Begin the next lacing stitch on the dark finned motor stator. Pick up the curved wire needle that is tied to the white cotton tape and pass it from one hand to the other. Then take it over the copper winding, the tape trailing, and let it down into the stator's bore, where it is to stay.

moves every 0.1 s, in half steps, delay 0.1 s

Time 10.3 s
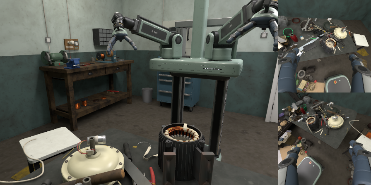C516 R475509500515573434401512491126t500425646i512574647m488574647e488472550 L599501411444573461432487572126t500575645i512426647m488426647e632465459

R500498500 L500498500
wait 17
R499502497501498503500t500501500i500499500m500499500 L498502499498502499500t500499500i500501500m500501500
R499514484502482514500t500512500i500488500m500488500 L487510498495516497500t500488500i500512500m500512500
R497526470503464526500 L477522498489534495500i500512500m500512500
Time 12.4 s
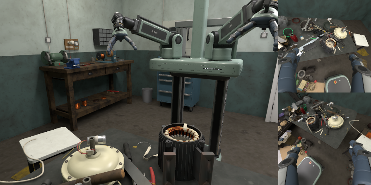C516 R475509500515573434401512491126t500425646i512573647m488573647e488472550 L599501411444573461432487572126t500575645i512426647m488426647e632465459

R497536459503450537500t500511499i500489499m500489499 L468528498484546492500t500489500i500511500m500511500
R498540453503442541500t500507499i500490499m500490499 L465532499481550493500t500493499i500511499m500511499
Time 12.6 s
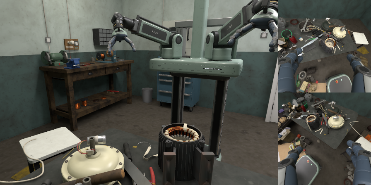C516 R475511498516575435402506483112t500434646i512564647m488564647e487472548 L597503411442573463437490577113t500566646i512436647m488436647e632467457

R501542452503440541500t500506500i500489500m500489500 L466532502478552494500t500494500i500511500m500511500
R503542453503438541500t500506500i500488500m500488500 L466532502478552496500t500494500i500511500m500511500
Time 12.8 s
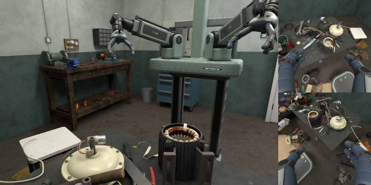C516 R475515494517577439406495467102t500439645i512559647m488559647e485474543 L594506411439572468449496586103t500561646i512441647m488441647e631469455

R504544453504438539500t500506500i500488499m500488499 L466530502478552496500t500494500i500512499m500512499
R504544453502438538500t500507500i500488494m500488494 L466530502477550498500t500493500i500512495m500512495
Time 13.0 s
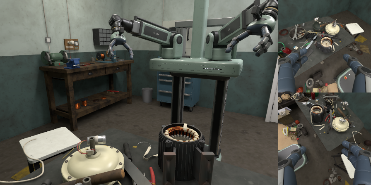C516 R475518490518580442414484451092t500443646i512552647m488552647e484475538 L592508412436571473463502593093t500558646i512448647m488448647e630471452

R506544454503438537500t500508500i500488489m500488489 L465530503476550500500t500492500i500512490m500512490
R509544453501436536500t500509500i500487486m500487486 L467530504475550501500t500491500i500513486m500513486
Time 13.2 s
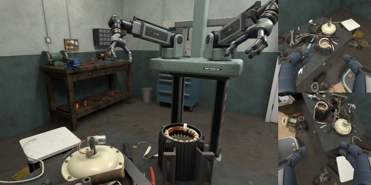C516 R475521487519582445423478440083t500445646i512546646m488546646e484477533 L589510412433571476474507596084t500555646i512453646m488453646e630474450

R511544452501436536500t500509496i500489489m500489489 L467530504474548503500t500491497i500511489m500511489
R511546452501434536500t500509492i500489494m500489494 L468530503473548505500t500491493i500511493m500511493
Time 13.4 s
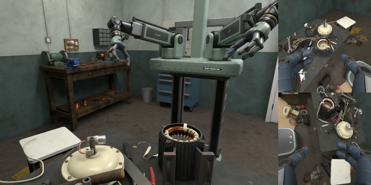C516 R476525483520584449438471427069t500450646i512537639m488537639e483479528 L586513412430569481488514598071t500550646i512462640m488462640e629477447

R511544452500434533500t500509489i500490498m500490498 L469530505472548507500t500491489i500510497m500510497
R513546453501434531500t500512487i500495499m500495499 L469530505470548508500t500488486i500512499m500512499
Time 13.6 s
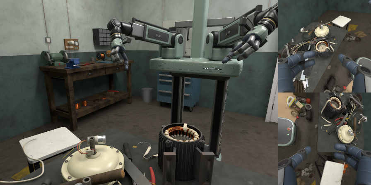C516 R477529479520586453456465417056t500456644i512530632m488530632e484481522 L583516413427567486501521598058t500544644i512470632m488470632e628479445

R514544456501434531500t500511491i500495500m500495500 L468530507470546508500t500489490i500505500m500505500
R517546455501434531500t500508495i500496500m500496500 L468528507469546510500t500491494i500505500m500505500
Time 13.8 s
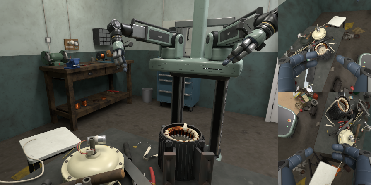C516 R478534474521589458482462409041t500465635i512523631m488523631e484483517 L580519413424564493518532593041t500536635i512477631m488477631e627483442

R519546456500432529500t500506498 L470528508470544512500t500494499i500503500m500503500
R519546456501432527500t500505500 L471528506469544514500t500495500
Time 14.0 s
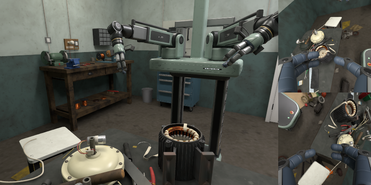C516 R480538471520590462503461408033t500471630i512522631m488522631e485485511 L577521414422562497529540587032t500529629i512480631m488480631e626486440

R521546457501432527500i500500499m500500499 L472528507466542515500t500492500
R522546457501432527500t500506499i500498499m500498499 L472530507466542515500
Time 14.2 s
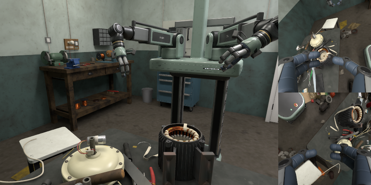C516 R481541468520592465519462410029t500473629i512520631m488520631e486488506 L575523414420560501536547581028t500527629i512482631m488482631e625489438

R525546457500430524500t500504500i500499500m500499500 L472528509465540517500t500495500
R525548457500430522500t500504498i500497499m500497499 L472530509465540519500t500500499i500501500m500501500
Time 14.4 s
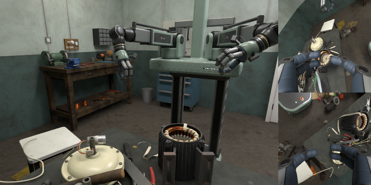C516 R483546464519594471544465417026t500476629i512520630m488520630e488490501 L572526415417556506544558568022t500521629i512483631m488483631e624493436

R524548458500430522500t500507497i500493498m500493498 L472528509465538519500t500497498i500504498m500504498
R526550459500430522500t500501500i500499500m500499500 L473528510464536520500t500499500i500501500m500501500
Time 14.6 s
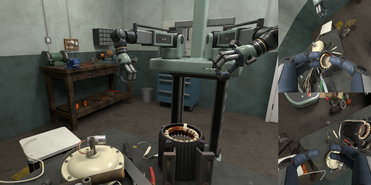C516 R485550460518595474562469428022t500479629i512518630m488518630e489493496 L570529416415552510548567556020t500520629i512483630m488483630e623496434

R528548460501430521500t500499502i500502502m500502502 L473528510463536522500t500495499i500503499m500503499
R530550461501430521500i500504502m500504502 L475528510462534524500t500499501i500498501m500498501
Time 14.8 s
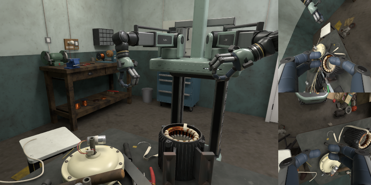C516 R487554458517596477574472439016t500482627i512515629m488515629e491496491 L568531416414550514550573547018t500519628i512485630m488485630e622500433

R530550459502430519500 L475530510464534525500t500500501
R531552462502428519500 L475528510463532527500
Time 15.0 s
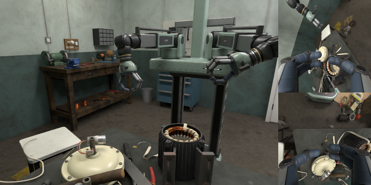C516 R489558454516597481586477455019t500481629i512517630m488517630e494499485 L566533417413546517549581533015t500517628i512485630m488485630e621504431

R531554462503428517500 L475530510461530526500
R534556461503428517500 L475528510460528528500
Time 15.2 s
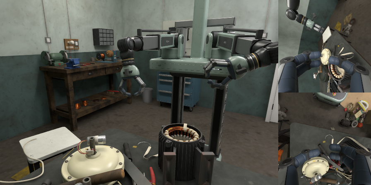C516 R492562451514598485595482474021t500480630i512518631m488518631e497502481 L564535418412541521545587520017t500517629i512484630m488484630e620508430

R533558463503428517500 L477530511460526528500
R535560463502428514500 L477528511461526530500
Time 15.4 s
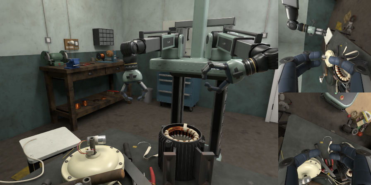C516 R495568447511599489599489499021t500480630i512519631m488519631e500506476 L561538419410536525538593502018t500518629i512483630m488483630e618512429

R539562465505428513500 L479528512460524532500
R539566465505428513500 L480530510459522531500
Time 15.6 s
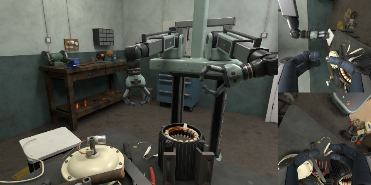C516 R497572445509599491599492515021t500480630i512519631m488519631e503510471 L560540420410533527532594492018t500518629i512483630m488483630e617517428

R540572468505428513500 L480530510459520531500
R539578470506430512500 L481530513458518533500
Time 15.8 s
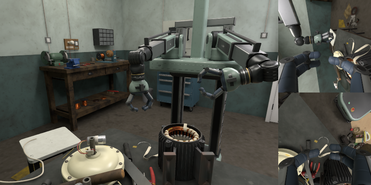C516 R500577442507600494594496535021t500480630i512519631m488519631e507514467 L558543421409527530522595480018t500518629i512483630m488483630e616521427

R534588474505436509500 L481530513460516534500
R530592479506448507500 L482530514460516534500
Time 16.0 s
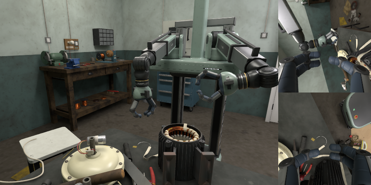C516 R503584439504600497584498554021t500480630i512519631m488519631e511520463 L556545422408523533512594467018t500518629i512483630m488483630e615526426

R521588488502466505500 L483532512460514534500
R511574496501482503500 L483530512460512534500
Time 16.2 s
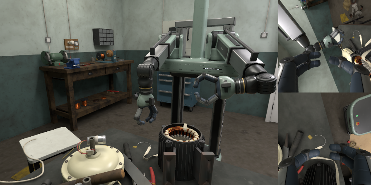C516 R507593436501600500570499571021t500480630i512519631m488519631e514526460 L554548423408517535498588453018t500518629i512483630m488483630e614531426

R504548502 L489520508471506524500
L493510506
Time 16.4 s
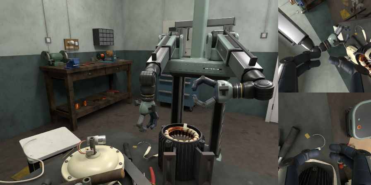C516 R508600436500600500565500576021t500480630i512519631m488519631e516532459 L553551424408512537488581443018t500518629i512483630m488483630e612536425

hold
R500500500
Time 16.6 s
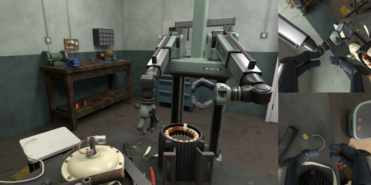C516 R508603436500600500565500576021t500480630i512519631m488519631e516535459 L552552425408509537483577438018t500518629i512483630m488483630e612538425

hold
L500498500500502500500
hold
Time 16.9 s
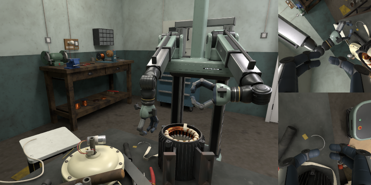C516 R508603436500600500565500576021t500480630i512519631m488519631e516535459 L552553425408509537483577438018t500518629i512483630m488483630e612538425

hold
hold
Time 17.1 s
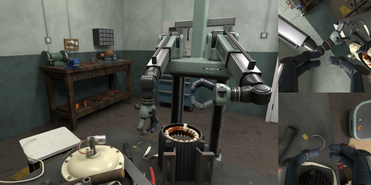C516 R508603436500600500565500576021t500480630i512519631m488519631e516535459 L552553425408509538482577438018t500518629i512483630m488483630e612538425

hold
hold
R499496502 L499496502
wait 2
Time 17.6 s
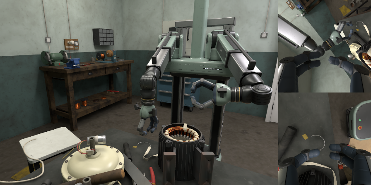C516 R508603436500600500565500576021t500480630i512519631m488519631e516535459 L552553425408509538482577438018t500518629i512483630m488483630e612538425

hold
R500514500
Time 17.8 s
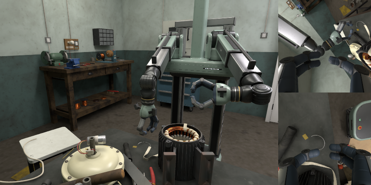C516 R508603436500600500565500576021t500480630i512519631m488519631e516535459 L552552425408509538482577438018t500518629i512483630m488483630e612538425

R502530501
R502546501
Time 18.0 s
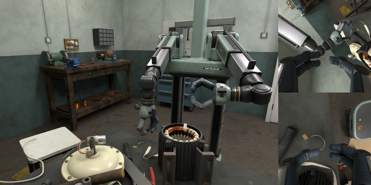C516 R508604436500600500565500576021t500480630i512519631m488519631e516535459 L552552425408509538482577438018t500518629i512483630m488483630e612538425

R501550503
R501548503
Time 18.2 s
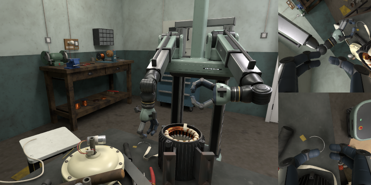C516 R508607436500600500565500576021t500480630i512519631m488519631e516538459 L552552425408509538482577438018t500518629i512483630m488483630e612538425

R501542503
R500532500
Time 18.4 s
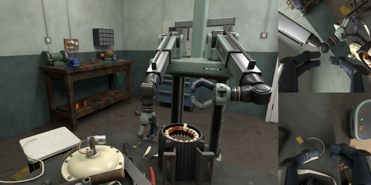C516 R508613436500600500565500576021t500480630i512519631m488519631e516542458 L552552425408509538482577438018t500518629i512483630m488483630e612538425

R500524500
R500514500
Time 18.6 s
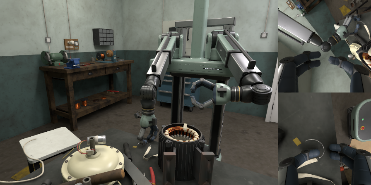C516 R509615436500600500565500576021t500480630i512519631m488519631e516545458 L552552425408509538482577438018t500518629i512483630m488483630e612538425

hold
hold
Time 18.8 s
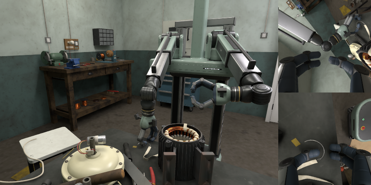C516 R509616436500600500565500576021t500480629i512519631m488519631e516546458 L552552425408509538482577438018t500518629i512483630m488483630e612538425

hold
Rt500506500i500495500m500495500
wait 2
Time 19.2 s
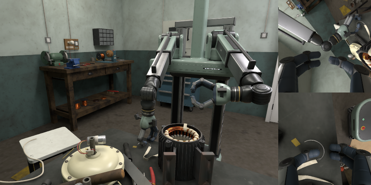C516 R509616436500600500565500576020t500481629i512518630m488518630e516546458 L552552425408509538482577438018t500518629i512483630m488483630e612538425

Rt500503500i500495500m500495500
hold
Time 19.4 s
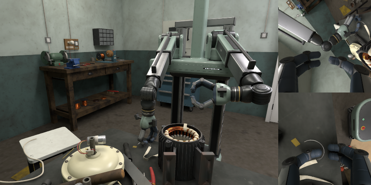C516 R509616436500600500565500576012t500485629i512515630m488515630e516546458 L552552425408509538482577438018t500518629i512483630m488483630e612538425

Rt500497501i500496501m500496501
Ri500496501m500496501
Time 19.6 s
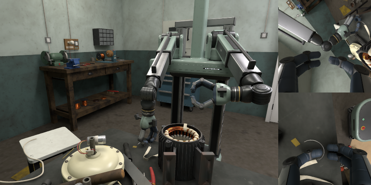C516 R509616436500600500565500576009t500486629i512513630m488513630e516546458 L552552425408509538482577438018t500518629i512483630m488483630e612538425

Ri500496501m500496501
Ri500495500m500495500
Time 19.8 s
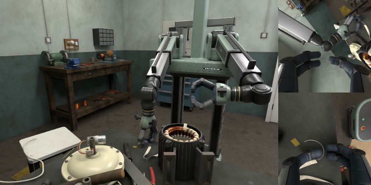C516 R509616436500600500565500576008t500485629i512510630m488510630e516546458 L552552425408509538482576438018t500518629i512483630m488483630e612538425

Rt500499500i500495500m500495500
Rt500503499i500499499m500499499
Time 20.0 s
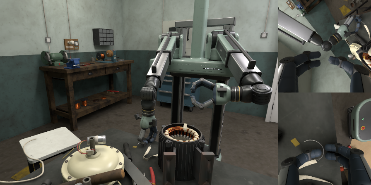C516 R509616436500600500565500576006t500484629i512508630m488508630e516546458 L552552425408509538482576438018t500518629i512483630m488483630e612538425

Rt500505499i500499499m500499499
Rt500505499
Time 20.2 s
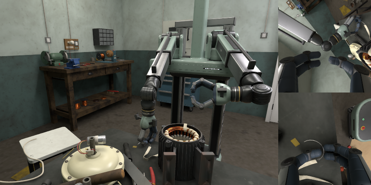C516 R509616436500600500565500576004t500484629i512505630m488505630e516546458 L552552425408509538482577438018t500518629i512483630m488483630e612538425

hold
Rt500502500i500499500m500499500
